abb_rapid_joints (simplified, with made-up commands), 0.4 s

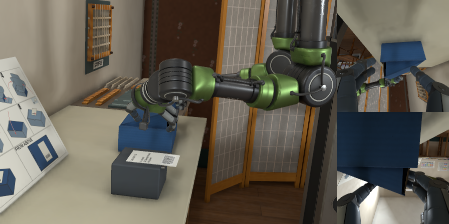R joints 18 -11 89 -89 70 -24, 419 -87 914, -3 99 -17, -99 -5 -11, 55, tips 0 -39 145, 12 36 147, -12 31 146. L joints 26 -13 110 60 -76 162, 419 183 921, 0 -74 -67, 99 -8 9, 75, tips 0 47 146, 12 -45 147, -12 -46 147. Torso joints 688. Base. Camera 248 1223 1209, 12 -96 -24, -99 -14 6
T_ROB_R: MoveAbsJ [18.2,-11.4,88.7,-88.7,69.8,-23.5], v10, fine, tool0;
T_ROB_R: g_MoveTo 55.0;
T_ROB_R: Set_thumb [0.0,-38.7,145.2];
T_ROB_R: Set_index [11.5,35.6,146.8];
T_ROB_R: Set_middle [-11.5,31.2,146.4];
T_ROB_L: MoveAbsJ [26.5,-12.7,110.4,59.6,-76.5,161.7], v10, fine, tool0;
T_ROB_L: g_MoveTo 74.9;
T_ROB_L: Set_thumb [0.0,46.6,145.5];
T_ROB_L: Set_index [11.5,-44.9,146.8];
T_ROB_L: Set_middle [-11.5,-45.8,146.7];
Set_torso [688.4];
Set_base [0.0,0.0,0.0];

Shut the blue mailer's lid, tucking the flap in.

T_ROB_R: MoveAbsJ [18.3,-11.0,89.1,-95.8,70.3,-13.7], v80, fine, tool0;
T_ROB_R: g_MoveTo 51.0;
T_ROB_R: Set_thumb [0.0,-35.8,145.0];
T_ROB_R: Set_index [11.5,32.1,146.4];
T_ROB_R: Set_middle [-11.5,31.0,146.2];
T_ROB_L: MoveAbsJ [26.5,-12.8,110.5,59.6,-76.5,161.7], v10, fine, tool0;
T_ROB_L: g_MoveTo 75.5;
T_ROB_L: Set_thumb [0.0,46.4,145.5];
T_ROB_L: Set_index [11.5,-45.0,146.8];
T_ROB_L: Set_middle [-11.5,-45.4,146.7];
Set_base [0.0,-0.1,0.0];
